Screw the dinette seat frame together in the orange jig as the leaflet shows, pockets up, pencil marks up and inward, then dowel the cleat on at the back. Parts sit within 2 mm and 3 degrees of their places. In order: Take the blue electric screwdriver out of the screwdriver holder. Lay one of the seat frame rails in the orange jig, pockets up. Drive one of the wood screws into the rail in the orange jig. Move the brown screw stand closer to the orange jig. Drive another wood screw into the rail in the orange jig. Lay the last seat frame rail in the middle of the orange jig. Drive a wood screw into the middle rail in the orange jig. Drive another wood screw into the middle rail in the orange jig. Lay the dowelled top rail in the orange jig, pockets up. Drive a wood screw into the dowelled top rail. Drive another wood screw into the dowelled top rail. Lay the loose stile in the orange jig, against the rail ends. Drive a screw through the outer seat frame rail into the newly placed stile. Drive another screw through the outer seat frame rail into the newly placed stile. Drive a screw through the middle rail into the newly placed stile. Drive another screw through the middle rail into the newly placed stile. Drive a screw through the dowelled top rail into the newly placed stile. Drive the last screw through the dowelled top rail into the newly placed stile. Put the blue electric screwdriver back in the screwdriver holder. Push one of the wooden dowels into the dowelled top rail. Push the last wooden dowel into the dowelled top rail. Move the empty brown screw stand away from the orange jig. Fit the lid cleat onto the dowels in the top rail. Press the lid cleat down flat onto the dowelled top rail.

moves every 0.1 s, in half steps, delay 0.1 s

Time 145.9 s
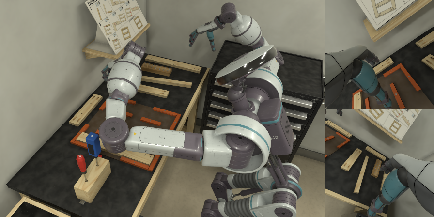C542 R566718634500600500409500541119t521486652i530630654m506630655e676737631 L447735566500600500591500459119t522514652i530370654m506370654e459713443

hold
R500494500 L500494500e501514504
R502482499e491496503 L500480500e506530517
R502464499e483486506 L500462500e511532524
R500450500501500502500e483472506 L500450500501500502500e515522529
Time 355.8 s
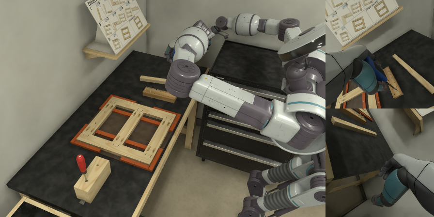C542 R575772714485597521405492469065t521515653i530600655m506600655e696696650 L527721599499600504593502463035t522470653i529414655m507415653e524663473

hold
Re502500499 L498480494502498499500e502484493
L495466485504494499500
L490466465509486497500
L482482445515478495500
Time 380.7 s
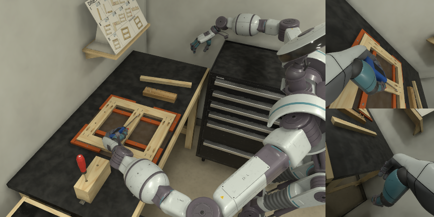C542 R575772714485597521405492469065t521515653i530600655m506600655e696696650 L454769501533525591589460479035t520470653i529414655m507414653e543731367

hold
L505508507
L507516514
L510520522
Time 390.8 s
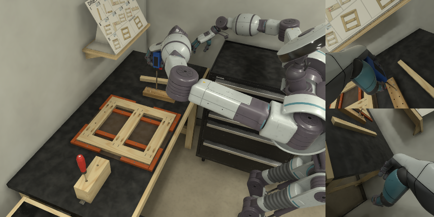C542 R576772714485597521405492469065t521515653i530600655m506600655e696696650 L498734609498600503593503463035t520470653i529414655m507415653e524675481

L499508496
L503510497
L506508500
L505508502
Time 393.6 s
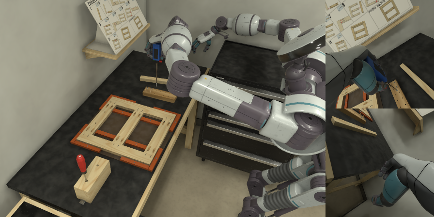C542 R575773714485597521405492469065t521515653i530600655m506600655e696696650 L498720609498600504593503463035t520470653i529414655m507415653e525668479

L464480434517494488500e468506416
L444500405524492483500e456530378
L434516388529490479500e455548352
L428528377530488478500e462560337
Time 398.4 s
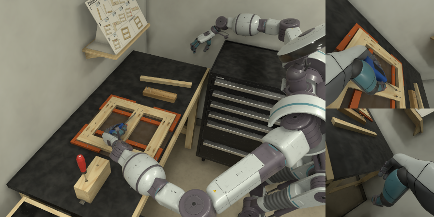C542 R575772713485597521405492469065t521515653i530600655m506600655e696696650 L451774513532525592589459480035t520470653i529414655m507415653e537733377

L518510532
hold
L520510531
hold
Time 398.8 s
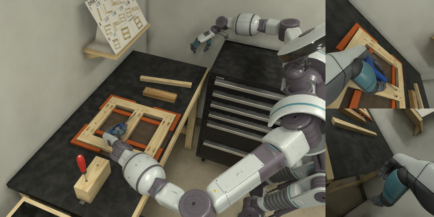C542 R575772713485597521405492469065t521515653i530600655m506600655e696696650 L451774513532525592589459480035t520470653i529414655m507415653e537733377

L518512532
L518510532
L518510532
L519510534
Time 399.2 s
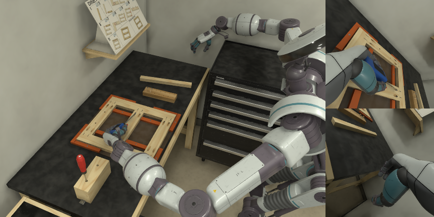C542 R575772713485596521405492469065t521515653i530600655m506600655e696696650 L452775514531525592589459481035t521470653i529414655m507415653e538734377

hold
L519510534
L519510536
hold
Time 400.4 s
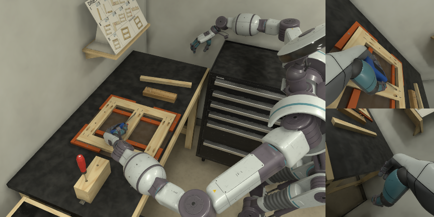C542 R575772713485596521405492469065t521515653i530600655m506600655e696696650 L452775515531525592589459481035t522470653i529414655m507415653e537734377

L520510537
hold
hold
hold
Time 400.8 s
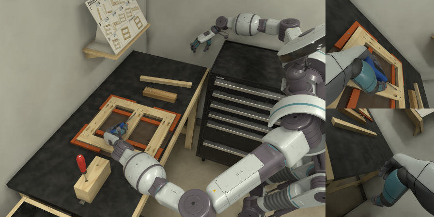C542 R575772713485596521405492469065t521515653i530600655m506600655e696696650 L452775515531525592589459481035t522470653i529414655m507416653e537734377

hold
hold
L509502514
L499496492
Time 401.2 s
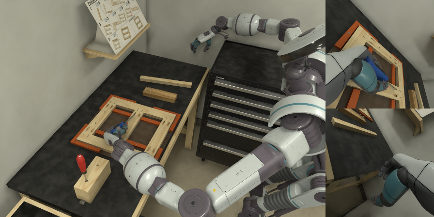C542 R575772713485596521405492469065t521515653i530600655m506600655e696696650 L452775515532525592589458481034t527470653i528413655m506418652e537733377

L487486471e508498482
L481474454e508490476
L481452454499502504500e504476475
L490432472497502503500e497462480
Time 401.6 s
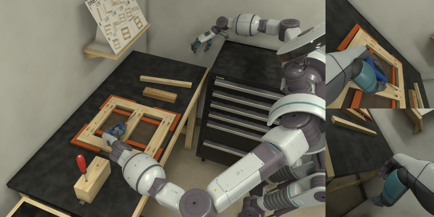C542 R576773715485597521405492469065t521515653i530600655m506600655e697696650 L450772509532525591589459480035t520470653i529414655m507415653e539732374

L500418506492504507500e485446493
L510414535484506510500
L520414567476508517500
L531420591470510522500
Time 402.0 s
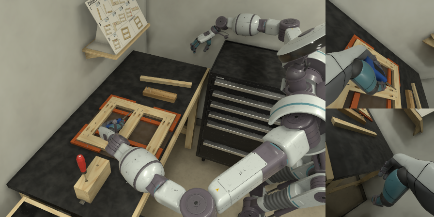C542 R575772714485597521405492469065t521515653i530600655m506600655e696696650 L450755511533534588591463480035t520470653i529414655m507415653e534719374

L538424610464512524500e447424566
L542428617462512524500e445424584
L546432622463512526500e447426596
L549436623463512526500e452434609
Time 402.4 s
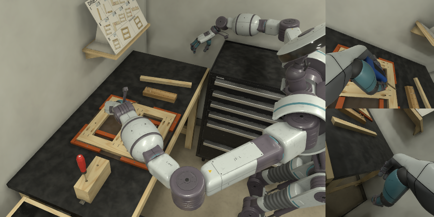C542 R575772714485597521405492469065t521515653i530600655m506600655e696696650 L458741533532559574594473480035t520470653i529414655m507415653e523704390

L553440623465512526500e457434617
L556444624465512526500e465430626
L558450626465512526500e472428635
L559452628464512524500e482428649
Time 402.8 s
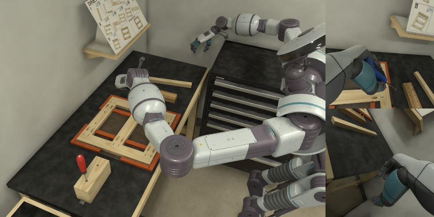C542 R575772714485597521405492469065t521515653i530600655m506600655e696696650 L468731558525581553596485477035t520470653i529414655m507415653e515690415

L561456627466512523500e493426656
L563460628466512525500e505428662
L565466627466512525500e519434663
L565470627466512525500e533434669
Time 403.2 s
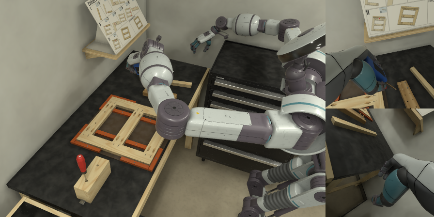C542 R575772714485597521405492469065t521515653i530600655m506600655e696696650 L480723583514594530596495471035t520470653i529414655m507415653e515676448

L563478620468510522500e544448663
L558480609471510521500e551456647
L546490581478508516500e545474611
L530490553487506511500e534480575
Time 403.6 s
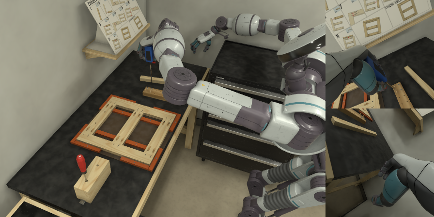C542 R575772714484597521405492469065t521515653i530600655m506600655e696696650 L492718608500600506593503464035t520470653i529414655m507415653e525667478

L513498523493502505500e518494538
Le506498511
hold
hold
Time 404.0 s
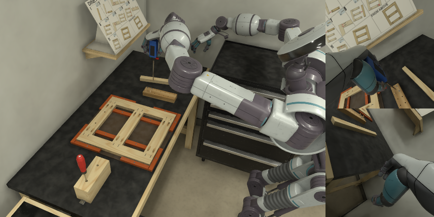C542 R575772714485597521405492469065t521515653i530600655m506600655e696696650 L493718611498600503593503463035t520470653i529414655m507415653e527666483

hold
hold
L503498501
hold
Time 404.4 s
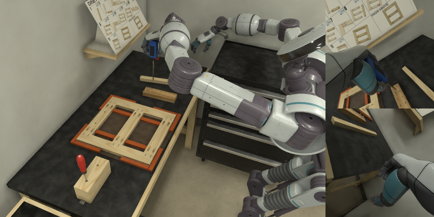C542 R575772714485597521405492469065t521515653i530600655m506600655e696696650 L494718611498600503593503463035t520470653i529414655m507415653e527666483

hold
hold
L496514501
L492530503
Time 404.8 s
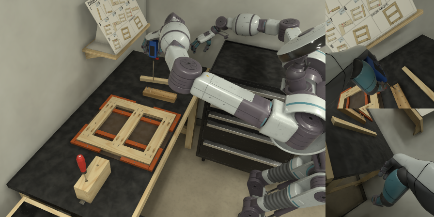C542 R576772714485597521405492469065t521515653i530600655m506600655e696696650 L493720611498600503593503463035t520470653i529414655m507415653e527667483

L491546503e497524503
L491550505e498524505
L495548504e498522505
L498542501e497518499
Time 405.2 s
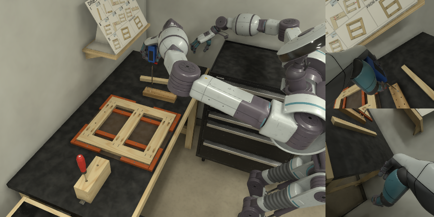C542 R575773714485597521405492469065t521515653i530600655m506600655e696696650 L492729612498600503593503463035t520470653i529414655m507415653e526672484

L502526499
L504516499
L504512499
L500508500
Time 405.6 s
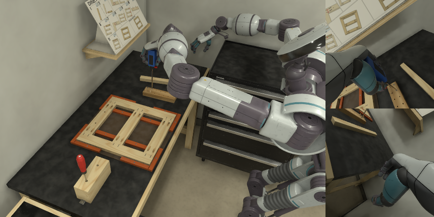C542 R575772714485597521405492469065t521515653i530600655m506600655e696696650 L492734612498600503593503463035t520470653i529414655m507415653e526674484

L496502501
L496502499
L493502498
L492502496
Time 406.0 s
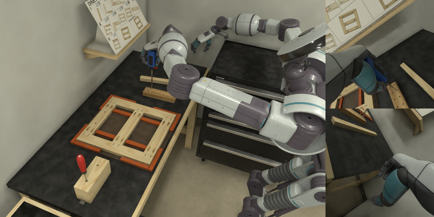C542 R576772714485597521405492469065t521515653i530600655m506600655e696696650 L491735612498600503593503463035t520470653i529414655m507415653e526675484

L496506495
L503510497
L506512500500500500500
L505512502
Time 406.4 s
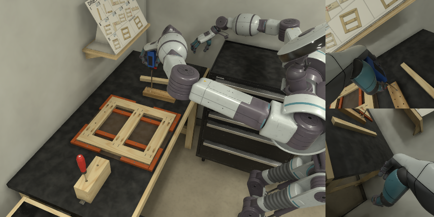C542 R576772714485597521405492469065t521515653i530600655m506600655e696696650 L491735612498600503593503463035t520470653i529414655m507415653e525675483

L501512504
hold
L501502502
L501494502
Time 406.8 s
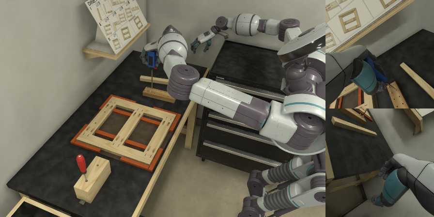C542 R576772714485597521405492469065t521515653i530600655m506600655e696696650 L492735612498600503593503463035t520470653i529414655m507415653e525675484

L501482502
L500470500
L502460499e504474499
L502458499
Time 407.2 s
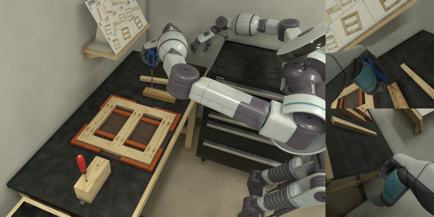C542 R575772714485597521405492469065t521515653i530600655m506600655e696696650 L492730612498600503593503463035t520470653i529414655m507415653e526673484

L502450499
L500448500
L500464500
L500484500
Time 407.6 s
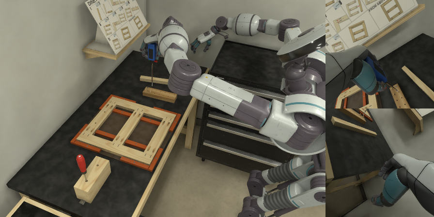C542 R575772714485597521405492469065t521515653i530600655m506600655e696696650 L492722612498600503593503463035t520470653i529414655m507415653e527669484

hold
hold
hold
hold
L499498498
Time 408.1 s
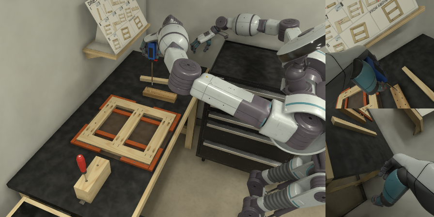C542 R575772714485597521405492469065t521515653i530600655m506600655e696696650 L492722612498600503593503463035t520470653i529414655m507415653e527669484

hold
L499498498
hold
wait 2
L498482494502498499500
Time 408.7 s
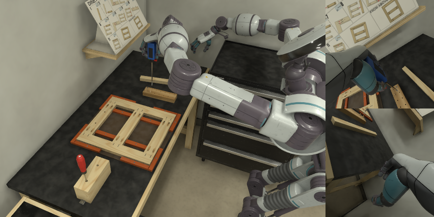C542 R575772714485597521405492469065t521515653i530600655m506600655e696696650 L491722612498600503593503463035t520470653i529414655m507415653e526669483

L490468484506496498500e494482479
L472470463512492493500e481490454
L454488438519488487500e466510419
L435512409525484482500e453536387
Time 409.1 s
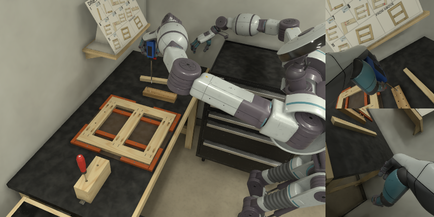C542 R576772714484597521405492469065t521515653i530600655m506600655e696696650 L488717608501600509594502467035t520470653i529414655m507415653e523668474

L423526392533480480500e450552363
L417538383537478478500e457562352
L419544382536478476500e470568351
L422544384536480476500e481572358
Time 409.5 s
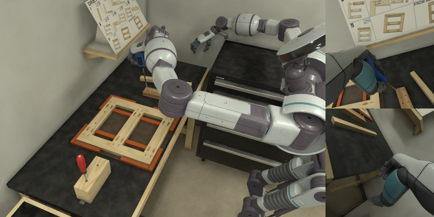C542 R575772714485597521405492469065t521515653i530600655m506600655e696696650 L473723586511594533598495480035t520470653i529414655m507415653e515680445

L422546386537482478500e492574360
L421552386535484479500e502576370
L419550389536488481500e510570381
L418554391536490481500e517570394
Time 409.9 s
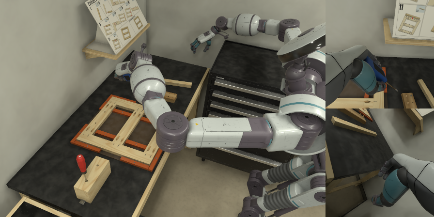C542 R575772714485597521405492469065t521515653i530600655m506600655e696696650 L457732564519580557598484490035t520470653i529414655m507415653e515695418

L415552395536492481500e520568410
L412554398534492481500e523570428
L411556400532494482500e521570448
L408556406532496482500e521572469
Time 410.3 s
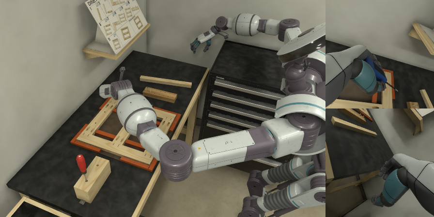C542 R575772714485597521405492469065t521515653i530600655m506600655e696696650 L438744540525558578595472490035t519470653i529414655m507414653e519709402

L405558409532498482500e519578493
L405558413532498482500e515582518
L410562422530498483500e509576542
L428566441525500487500e506562557
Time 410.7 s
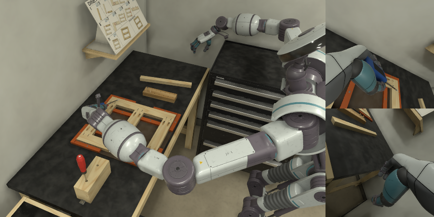C542 R575772714485597521405492469065t521515653i530600655m506600655e696696650 L421754524530538588592463484035t519470653i529414655m507414653e522725405

L451564465517500489500
L477558489509500495500
L495546504504498499500
L503524508
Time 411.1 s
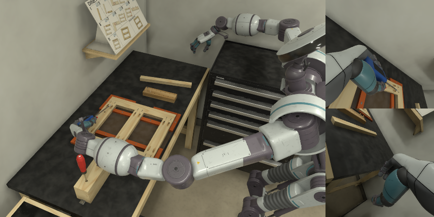C542 R575772714485597521405492469065t521515653i530600655m506600655e696696650 L412768518533525591589460479035t519470653i529414655m507414653e523733416

hold
hold
hold
hold
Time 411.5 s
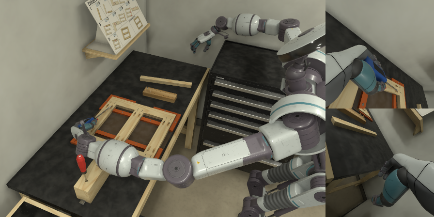C542 R575772714485597521405492469065t521515653i530600655m506600655e696696650 L412769518532525591589460480035t519470653i529414655m507414653e523734416

hold
hold
L501498502
hold
hold
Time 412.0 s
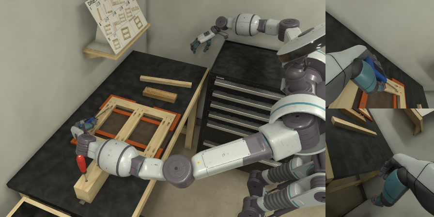C542 R575772714485597521405492469065t521515653i530600655m506600655e696696650 L412769518532525591589460480035t519470653i529414655m507414653e523734417

hold
L502506506
L505514513
L509518520
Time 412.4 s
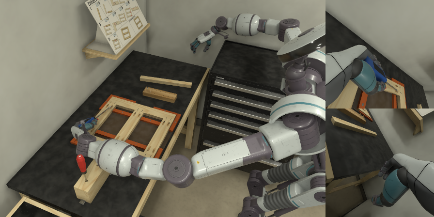C542 R575772714485597521405492469065t521515653i530600655m506600655e696696650 L413771520532525591589460480035t519470653i529414655m507414653e523735418

L511514526
L514510533
L516510539
L515508535
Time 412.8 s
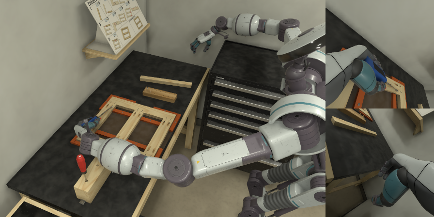C542 R575772714485597521405492469065t521515653i530600655m506600655e696696650 L415774526532525591589460480035t519470653i529414655m507414653e524737420

L513506529
L513506529
L513506531e498498507
L513506531
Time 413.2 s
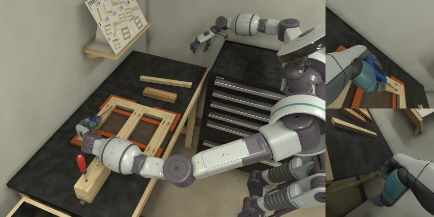C542 R575772713485596521405492469065t521515653i530600655m506600655e696696650 L415774527531525592589460480035t519470653i529414655m507415653e524737420

hold
hold
L514506533
hold
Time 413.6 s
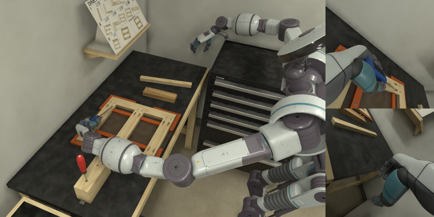C542 R575772713485597521405492469065t521515653i530600655m506600655e696696650 L415774527532525591589459480035t519470653i529414655m507415653e524736420

L517508534
hold
L517508534
L517508536
